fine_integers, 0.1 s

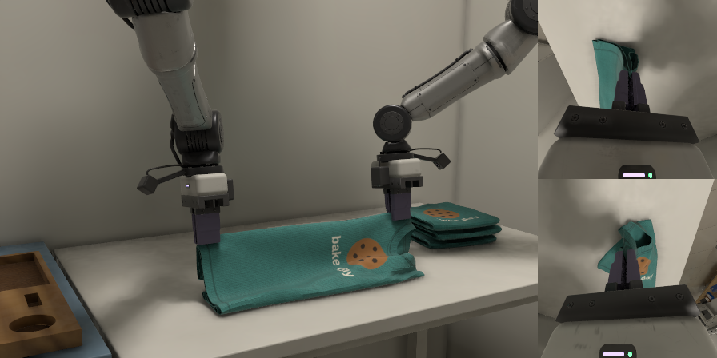R -35 -201 109, -16 0 -99, -99 1 16, 4. L -32 191 109, -16 0 -99, 99 -1 -16, 4. Base. Camera -975 529 385, 89 -43 -18, -43 -90 0
-3451,-20105,10905,21248,-21429,-1737,372,-3235,19149,10866,-21508,-21233,1757,397,0,0,0

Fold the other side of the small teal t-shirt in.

-1513,-20188,8937,20892,-21064,-2445,411,-1225,19170,8890,-21108,-20862,2417,425,4,1,-1
